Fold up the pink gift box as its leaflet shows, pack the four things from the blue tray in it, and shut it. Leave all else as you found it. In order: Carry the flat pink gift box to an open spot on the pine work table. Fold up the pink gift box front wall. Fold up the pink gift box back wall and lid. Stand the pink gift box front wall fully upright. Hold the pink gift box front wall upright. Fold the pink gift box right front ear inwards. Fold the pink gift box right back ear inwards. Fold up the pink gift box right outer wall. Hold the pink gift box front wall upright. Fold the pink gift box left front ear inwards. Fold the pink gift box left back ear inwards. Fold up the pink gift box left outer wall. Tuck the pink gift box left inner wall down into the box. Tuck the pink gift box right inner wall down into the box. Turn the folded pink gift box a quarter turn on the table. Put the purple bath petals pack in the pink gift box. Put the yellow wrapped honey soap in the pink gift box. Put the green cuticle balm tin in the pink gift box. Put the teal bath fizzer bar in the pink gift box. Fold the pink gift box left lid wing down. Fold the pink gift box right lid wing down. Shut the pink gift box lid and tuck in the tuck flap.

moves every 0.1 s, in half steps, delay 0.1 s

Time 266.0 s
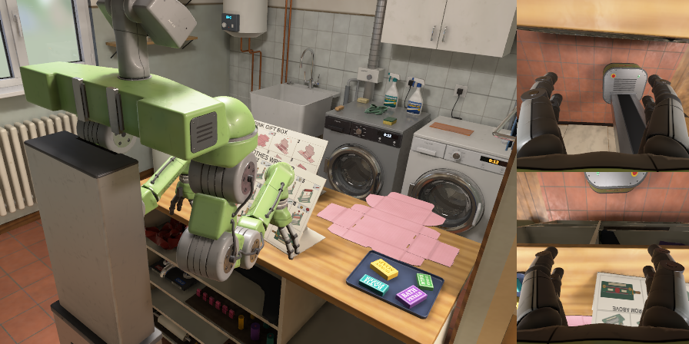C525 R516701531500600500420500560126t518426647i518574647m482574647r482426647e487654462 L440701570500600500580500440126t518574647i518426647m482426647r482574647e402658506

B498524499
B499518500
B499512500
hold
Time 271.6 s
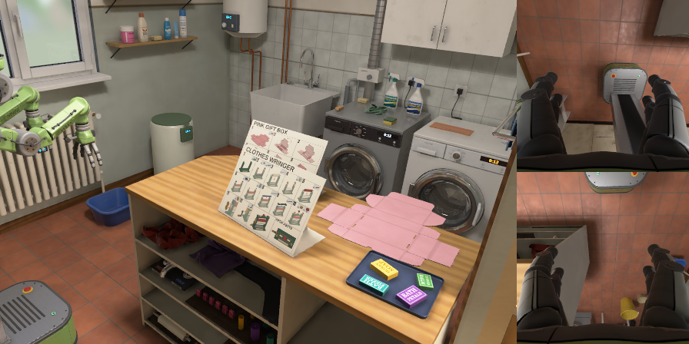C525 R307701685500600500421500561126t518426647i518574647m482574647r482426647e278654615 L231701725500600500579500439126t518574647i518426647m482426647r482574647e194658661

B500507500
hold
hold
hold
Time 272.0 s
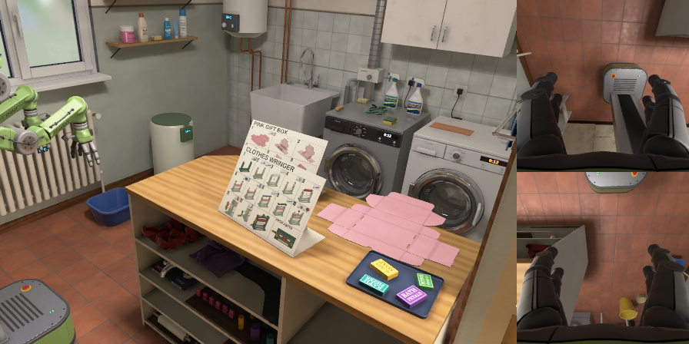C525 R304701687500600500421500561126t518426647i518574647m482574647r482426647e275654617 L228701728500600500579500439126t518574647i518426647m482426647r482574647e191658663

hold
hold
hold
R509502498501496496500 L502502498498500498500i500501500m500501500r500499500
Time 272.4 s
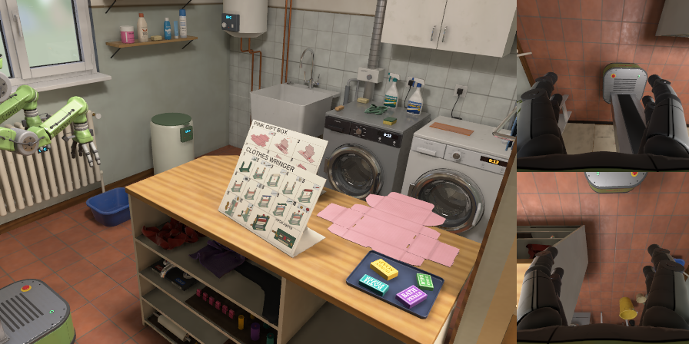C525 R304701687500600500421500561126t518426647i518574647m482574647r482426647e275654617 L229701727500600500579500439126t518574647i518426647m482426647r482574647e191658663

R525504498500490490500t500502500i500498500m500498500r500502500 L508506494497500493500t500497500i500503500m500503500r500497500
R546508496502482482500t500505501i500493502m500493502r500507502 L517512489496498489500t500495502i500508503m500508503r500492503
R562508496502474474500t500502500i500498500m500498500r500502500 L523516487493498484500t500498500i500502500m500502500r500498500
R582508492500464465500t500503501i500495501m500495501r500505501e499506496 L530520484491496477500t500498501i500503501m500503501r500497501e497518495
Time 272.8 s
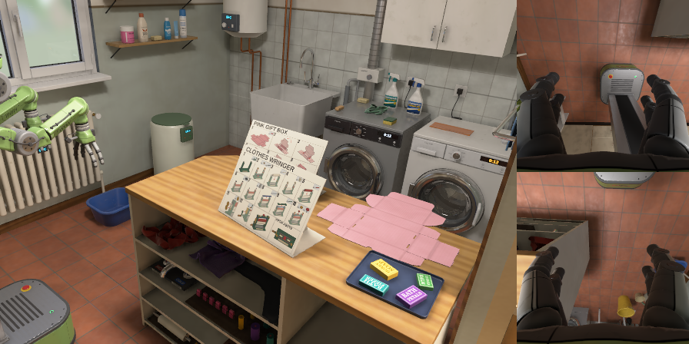C525 R311703687509600501416507553124t518430647i518570648m482570648r482430648e275655617 L231703726505600498580494440124t518570648i518431648m482431648r482569648e191659662

R598506494497458458500t500510502i500485503m500485503r500515503 L535522481490496473500t500491502i500513503m500513503r500487503
R606500493495454452500t500503499i500498499m500498499r500502499 L539520480490494471500t500497499i500502499m500502499r500498499
R606490495493452449500t500503501i500495501m500495501r500505501 L542516479489494469500t500499498
R603482497489450448500t500496498i500506497m500506497r500494497 L541514481489494469500t500500498i500497497m500497497r500503497
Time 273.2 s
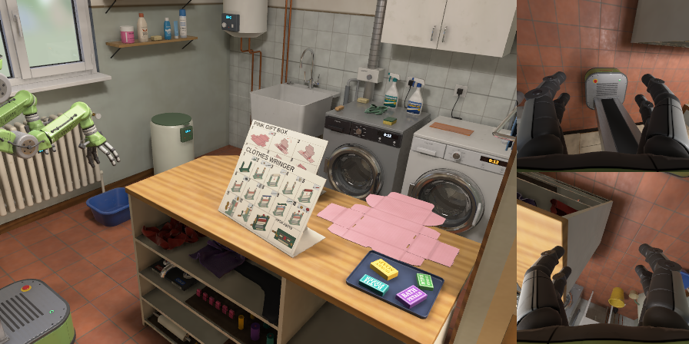C525 R333703686537593505410535525111t518435648i518562649m482562649r482438649e275657614 L240708722524597491579475443112t518565648i518437649m482437649r482563649e190662661

R599476498485450447500t500502499i500500498m500500498r500500498 L541510483489494469500t500497500i500501499m500501499r500499499
R591472498481452447500t500503498 L540504485491492469500t500495500i500503500m500503500r500497500
R584466501479452446500t500505501i500496501m500496501r500504501 L538500486491490469500t500495500i500504500m500504500r500496500
R576460501476454445500t500513501i500483502m500483502r500517502 L536496488491490467500i500504500m500504500r500496500
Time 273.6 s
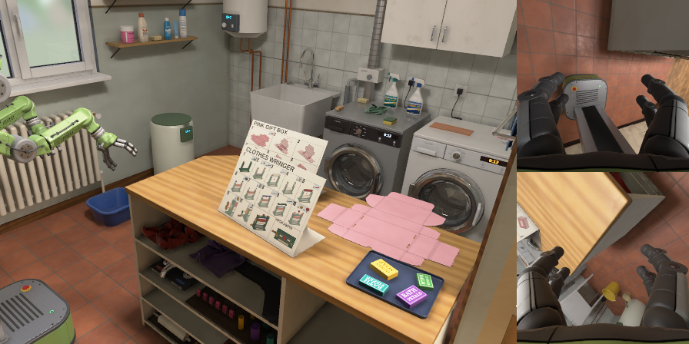C525 R353698686564576514425565490109t518437647i518562647m482562647r482438647e275660611 L249709719545588485573454450109t518562647i518437647m482437647r482563647e189664658

R567454503474456445500t500504500i500496500m500496500r500504500 L533494491489490467500t500496500i500506500m500506500r500494500
R556450505472456444500i500500499m500500499r500500499 L530490493491488469500t500493500
R548450507470458444500t500498499i500502498m500502498r500498498 L530486496491488469500t500492500i500506500m500506500r500494500
R537448508468460443500t500501500 L527482498491486469500t500493500
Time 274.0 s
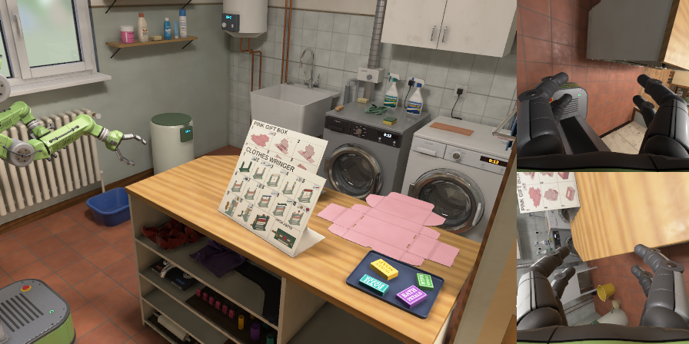C525 R367688688582551525463582456097t518442647i518556647m482556647r482444647e273663608 L257707717565575484565435459096t518555647i518443647m482443647r482557647e188665656

R528448511468462443500t500503500i500496500m500496500r500504500 L525482499491486469500t500494500i500506500m500506500r500494500
R518450512466462443500t500513500i500483500m500483500r500517500 L522478503491486469500t500495500
R509450514464464443500t500505500i500495500m500495500r500505500 L519476506491484469500t500495500i500506500m500506500r500494500
R498452516464466443500t500502500 L516472510493484470500t500495500
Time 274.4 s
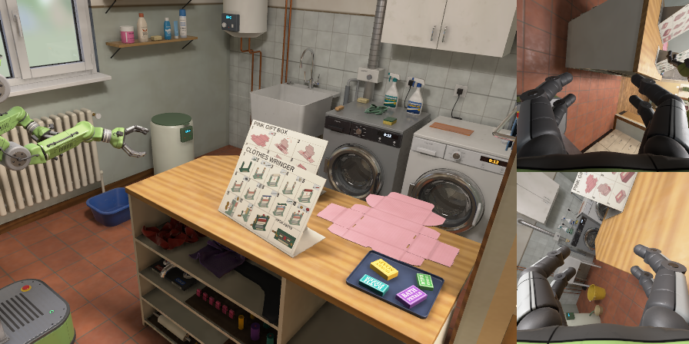C525 R373678691589527538504576435086t518448647i518550647m482550647r482450647e272664605 L262704718579560486554422469083t518548647i518449647m482449647r482551647e187666654

R492454517464468443500t500499500i500502500m500502500r500498500 L512472511493484470500t500494500i500506500m500506500r500494500
R482460516464470443500t500502500 L507470514493482470500t500495500
R474464517462470440500t500504500i500497500m500497500r500503500 L505470515490482471500t500495500i500506500m500506500r500493500
R465468517462470440500t500503500i500497500m500497500r500503500 L502468519490482471500r500495500
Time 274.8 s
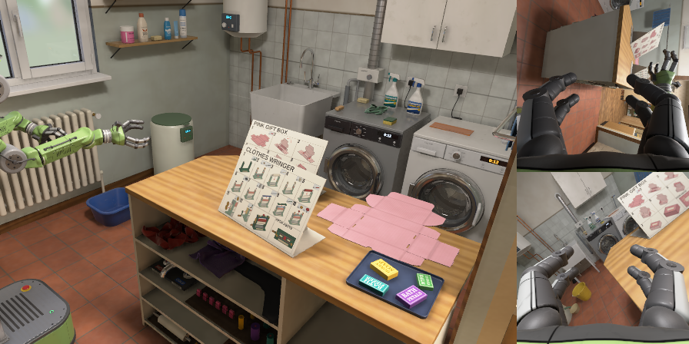C525 R372668695584504554547545424081t518451647i518547647m482547647r482452647e270665602 L265697721591541493539410480070t518541647i518455647m482455647r482545647e187667651

R459472517463472438500t500509499i500487499m500487499r500513499 L498466520492480472500t500496500i500507500m500507500r500493500
R451480518465472439500t500503500i500496500m500496500r500504500 L493466523492480472500t500495500i500505500m500505500
R445486514465472439500t500503500i500497500m500497500r500503500 L490468524492480472500t500495500i500507500m500507500r500493500
R438492513467472439500t500502500i500497500m500497500r500503500 L486470526492480473500t500495500
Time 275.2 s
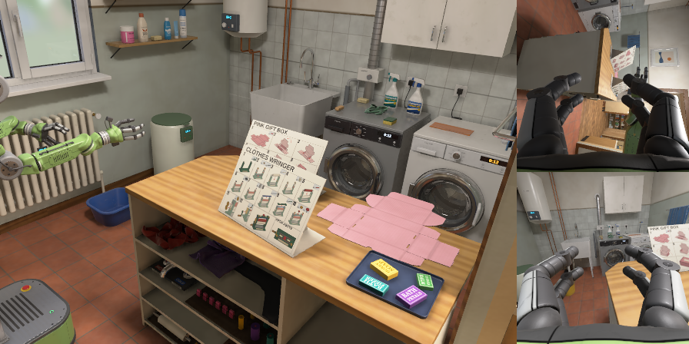C525 R361663700566486573573492432066t518457647i518539647m482539646r482460646e266675598 L265689727598519506519402491057t518535647i518462647m482462647r482538647e187668648

R434496512469474438500t500507499i500489499m500489499r500511499 L484472525491480475500t500495500i500505500m500505500r500495500
R428504510469474436500t500504500i500498500m500498500r500502500 L485476521492484480500t500496500i500505500m500505500r500495500
R425510506469472436500t500505500i500494500m500494500r500506500 L486482517495486485500t500497500i500505500m500505500r500495500
R420518500471472436500t500512498i500485497m500485497r500515497 L490488510496490489500t500497499i500504499m500504499r500496499
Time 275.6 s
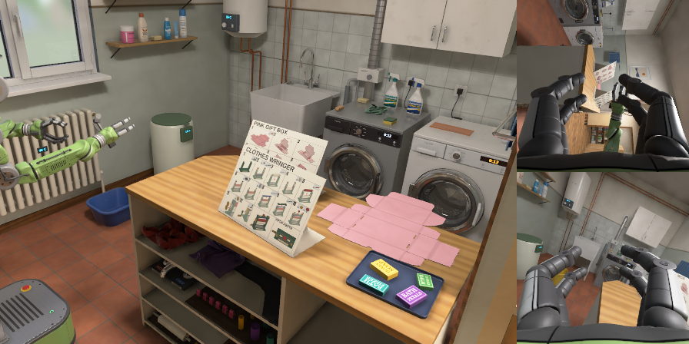C525 R347663703543480588569445454055t518463646i518534646m482534646r482466646e263680595 L262683732598504518504400498045t518529647i518468647m482468647r482531647e187668646

R417526495473470437500t500504500i500498500m500498500r500502500 L493492505497494493500t500490498i500512497m500512497r500488497
R415534493475470437500t500503500i500498500m500498500r500502500 L496494501t500498499i500503499m500503499r500497499
R416540489477470437500t500500501i500504501m500504501r500496501 Lt500503501i500499501m500499501r500501501
R417544485479470440500i500502501m500502501r500498501 Lt500505501
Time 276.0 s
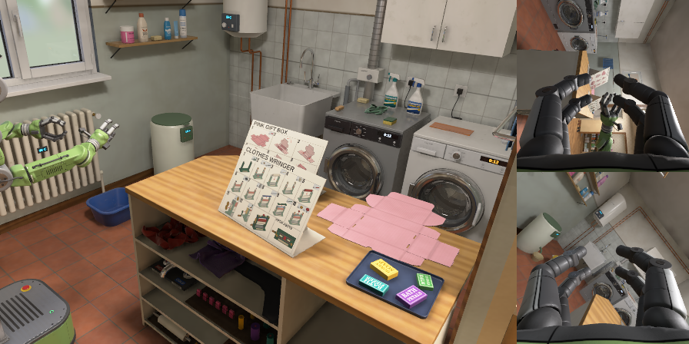C525 R329670702516485598543412480042t518469646i518528646m482528646r482472646e258679592 L261682734598500522500400500033t518524646i518475645m482475645r482524645e187668646

R424544481482470445500t500501501i500500501m500500501r500500501 L498500500
R437538480485474456500t500502500i500496500m500496500r500504500
R451530483490478465500t500507499i500489498m500489498r500511498
R464522486493484476500t500501500i500499500m500499500r500501500
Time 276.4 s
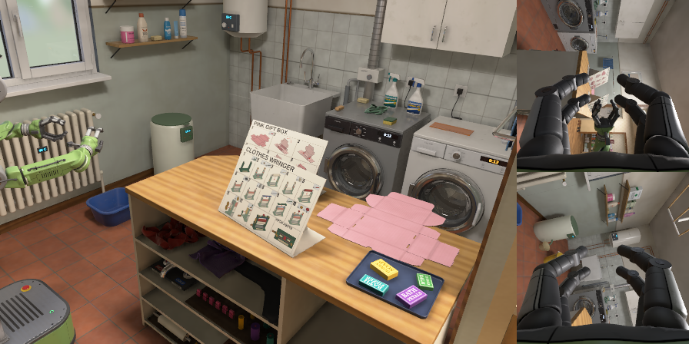C525 R315678699496495600513401496041t518471647i518528647m482528647r482472647e256679591 L261682734598500521500400500039t518528646i518472647m482472647r482527647e187668646

R477514491495490485500i500503501m500503501r500497501
R489506495498494491500m500505501r500495501
hold
hold
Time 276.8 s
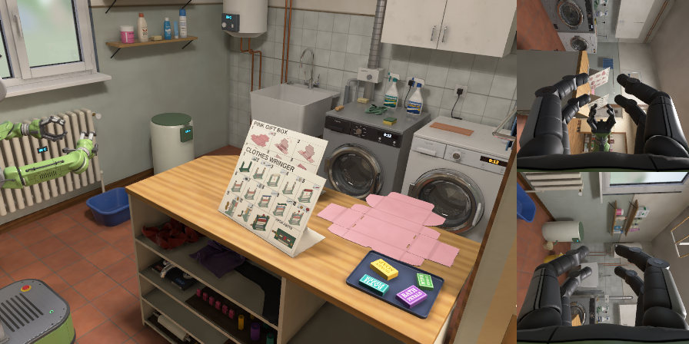C525 R309682697487500599500400500038t518472647i518527647m482527647r482473647e255679590 L261682734598500521500400500039t518528646i518472647m482472647r482527647e187668646

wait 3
R498498498 L498498498
L499498496
R498498498
hold
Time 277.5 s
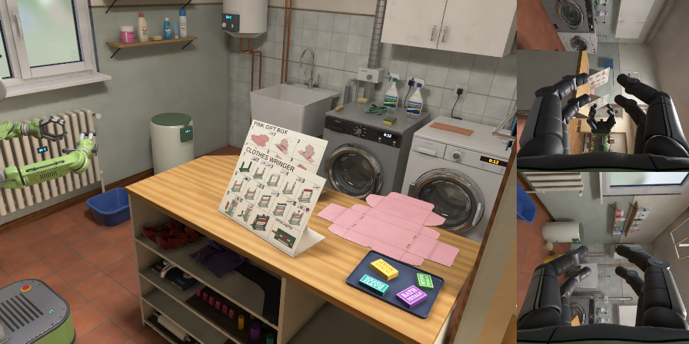C525 R309682697487500599500400500039t518472647i518527647m482527647r482472647e255679590 L261682733598500521500400500039t518528646i518472647m482472647r482527647e187668645

hold
hold
R500510498e500502500 L500510500e500516500
R500526498e500520500 L500526500e500532500
R498538500e498538500 L498538500e500540500
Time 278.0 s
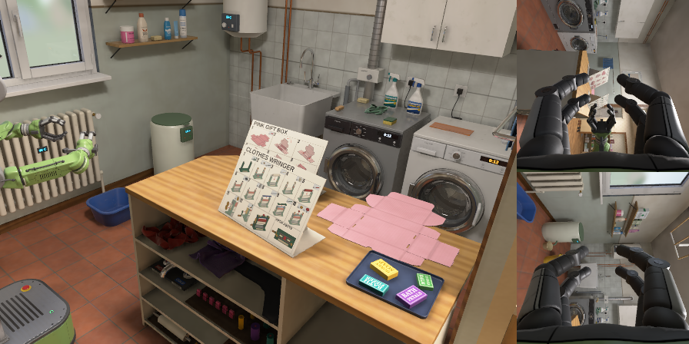C525 R309683697487500599500400500039t518472647i518527647m482527647r482472647e255680590 L261683733598500521500400500039t518528646i518472647m482472647r482527647e187671645

R498540500e498546500 L498540498e500542500
R500530500e500536500 L500530498e500534500
R500516498 L500514498
L498502500
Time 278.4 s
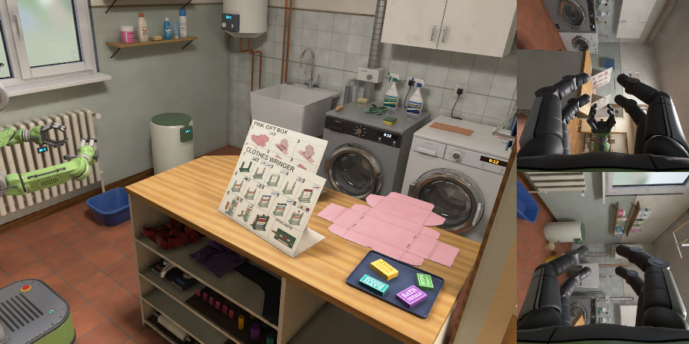C525 R309691697487500599500400500039t518472647i518527647m482527647r482472647e255687590 L261691733598500521500400500040t518528646i518472647m482472647r482527647e187678645

hold
hold
hold
B502500500
B509502501
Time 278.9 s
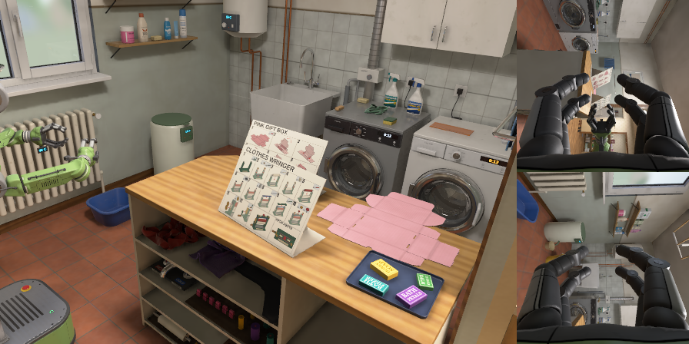C525 R309691697487500599500400500039t518472647i518527647m482527647r482472647e255687590 L261691733598500521500400500040t518528646i518472647m482472647r482527647e187677645

B520506501
B532509502
B541512502
B549513503
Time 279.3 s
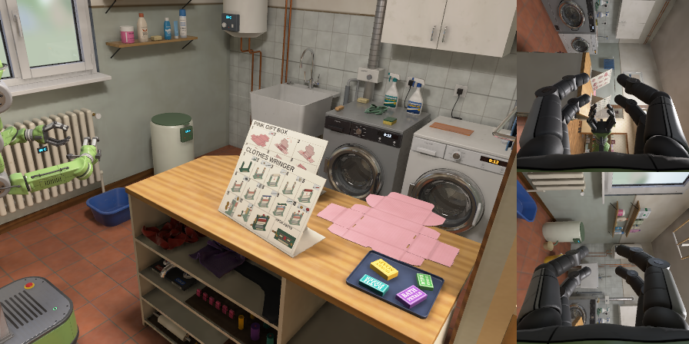C525 R312690705486499599500400499039t518472647i518527647m482527647r482472647e260687602 L264690741598500522500400499040t518528646i518472647m482472647r482527647e191678657

B555515503
B559516504
B560517503
B560517503
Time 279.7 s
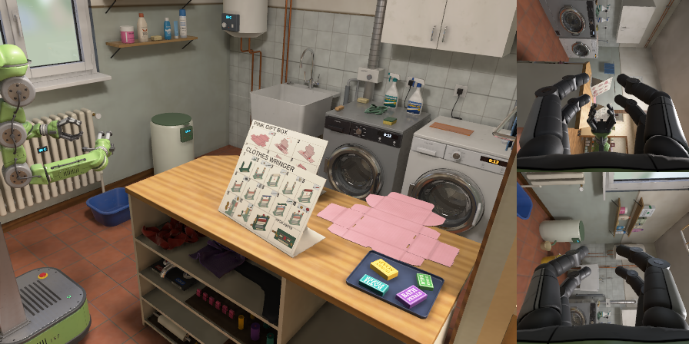C525 R321691729485500599500400500039t518472647i518527647m482527647r482472647e269687625 L272691765597500523500400500040t518528646i518472647m482472647r482527647e200677679

B558516503
B554515504
R498498498 B548514503
B540512502
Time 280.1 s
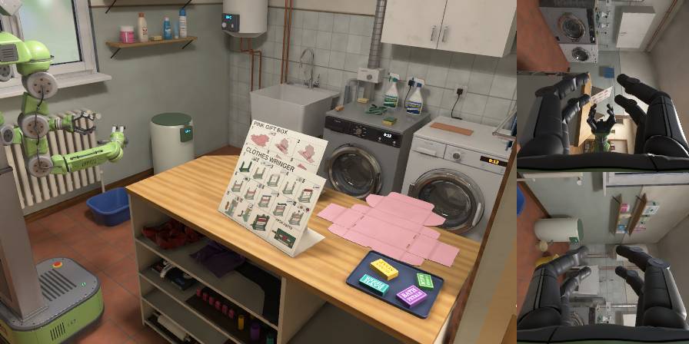C525 R328691751485500599500400500039t518472647i518527647m482527647r482472647e276687643 L279691786597500524500400500040t518528646i518472647m482472647r482527647e207677696

B531509502
B521505502
B510502501
B504501499
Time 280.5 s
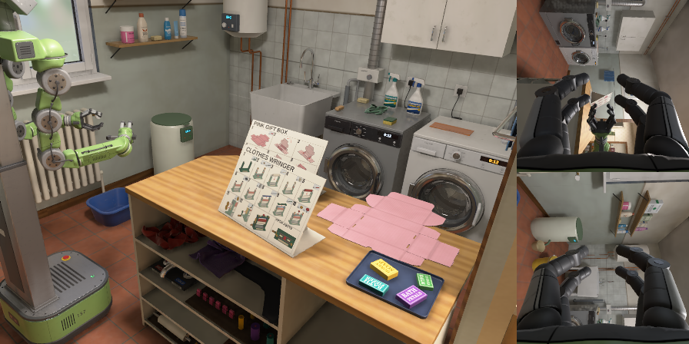C525 R332691765484500599500400500039t518472647i518527647m482527647r482472647e281687656 L283691800597500524500400500040t518528646i518472647m482472647r482527647e211677709

B505501499
B511501498
B517501497
B523502496
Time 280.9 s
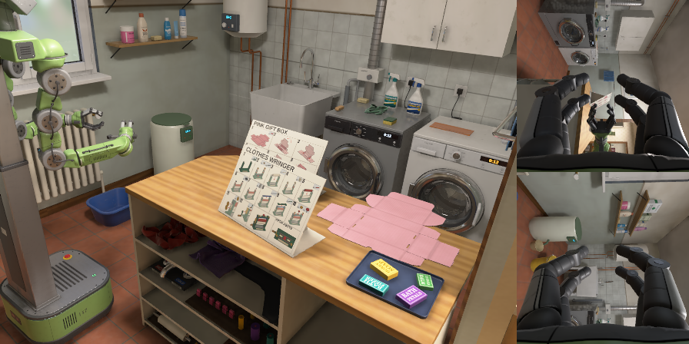C525 R334690766484499599499400499039t518472647i518527647m482527647r482472647e283687660 L285690801597500524500400499040t518528646i518472647m482472647r482527647e214677714

B528503496
B533503495
B537503494
B541503493
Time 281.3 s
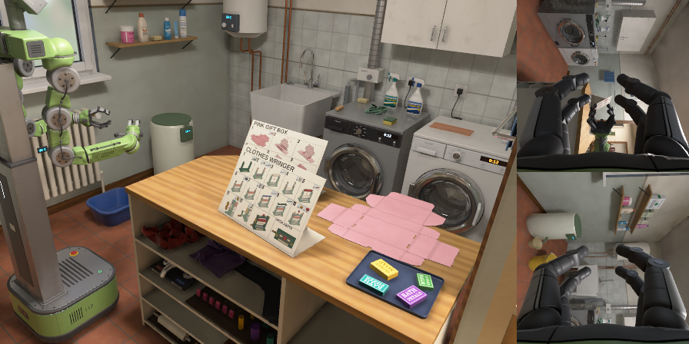C525 R342691776486500599500400500039t518472647i518527647m482527647r482472647e290687671 L293691813597500523500400500040t518528646i518472647m482472647r482527647e221677725

B545504493
B549504492
B553504491
B557504491
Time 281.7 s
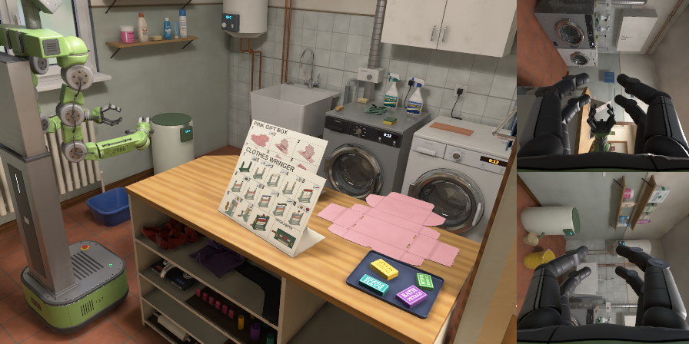C525 R354691790488500599500400500039t518472647i518527647m482527647r482472647e300687687 L306691827598500520500400500040t518528646i518472647m482472647r482527647e233677743

B559505491
B562505490
B564505489
B565505489
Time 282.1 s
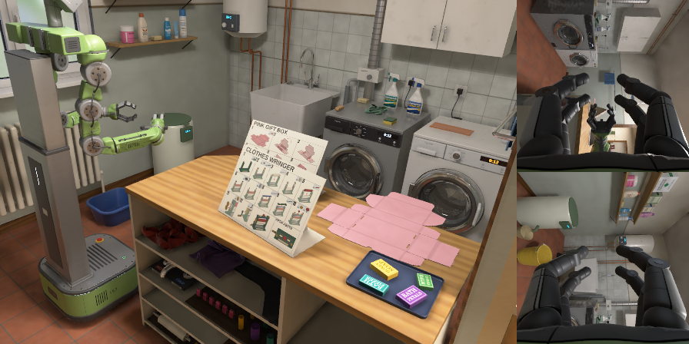C525 R370691809491500600500400500039t518472647i518527647m482527647r482472647e314687707 L323691847598500518500400500040t518528646i518472647m482472647r482527647e248677765

B566505490
B567505490
B568505489
B568505488
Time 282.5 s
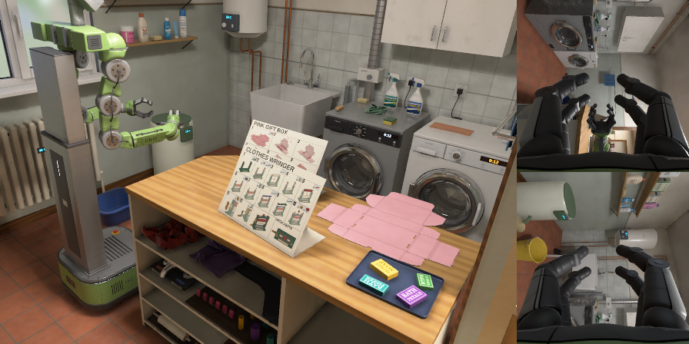C525 R387691826493500600500400500039t518472647i518527647m482527647r482472647e325687723 L341691866599500515500400500040t518528646i518472647m482472647r482527647e261677783

B567505489
B567506489
B565506490
B563505490
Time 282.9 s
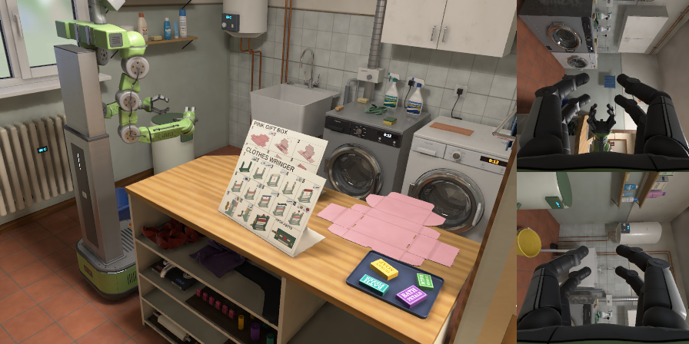C525 R409691847497500600500400500039t518472647i518527647m482527647r482472647e345687750 L364691889599500511500400500040t518528646i518472647m482472647r482527647e284677812

B561504490
B559504490
B555505491
B552505492
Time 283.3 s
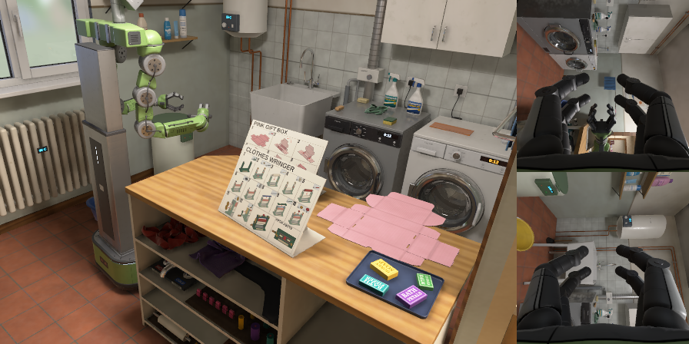C525 R425691862500500600500400500039t518472647i518527647m482527647r482472647e357687763 L381691905600500509500400500040t518528646i518472647m482472647r482527647e297677827

B549504492
B545503493
B540503493
B536503494
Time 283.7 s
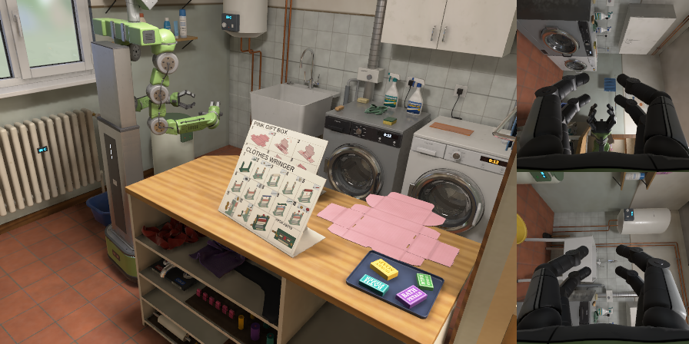C525 R440691876502500600500400500039t518472647i518527647m482527647r482472647e370687778 L397691919600500506500400500040t518528646i518472647m482472647r482527647e311677843

B531503495
B526502496
B521502497
B516501497
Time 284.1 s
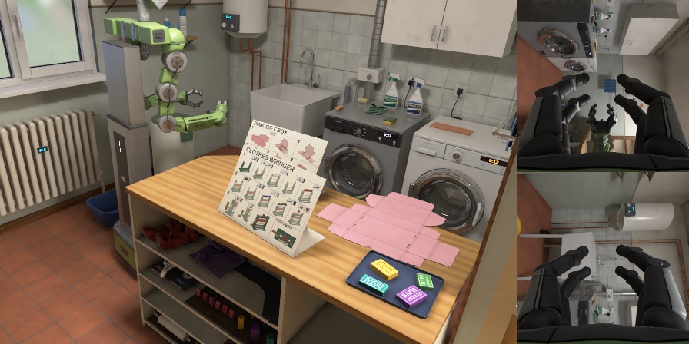C525 R451691885503500600500400500039t518472647i518527647m482527647r482472647e379687789 L409691929600500505500400500040t518528646i518472647m482472647r482527647e322677855

B511501498
hold
B503501498
B505501494
